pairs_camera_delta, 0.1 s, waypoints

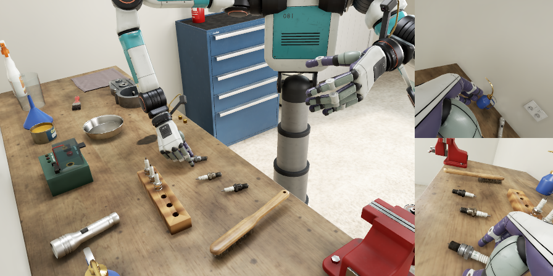R -59 67 1086, 47 73 49, 11 51 -86, 19, tips 21 18 125, 21 73 124, 6 30 89, -8 25 78, -18 28 74. L 202 -114 663, -91 12 39, 22 -67 71, 93, tips 15 10 122, 21 -103 119, 4 -105 123, -13 -106 119, -28 -102 98. Camera 621, -7 -86 -51

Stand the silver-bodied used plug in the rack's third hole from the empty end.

R: position x=+0 y=+1 z=+3 rotation rx=-0.3 ry=+0.2 rz=+0.0 grip=-3 thumb thumb_x=+1 thumb_y=+2 thumb_z=-1 index index_x=+0 index_y=+1 index_z=+0 middle middle_x=+0 middle_y=+0 middle_z=+1 ring ring_x=-1 ring_y=+0 ring_z=-1 little little_x=+2 little_y=+0 little_z=+0 | L: position x=-1 y=+0 z=+1
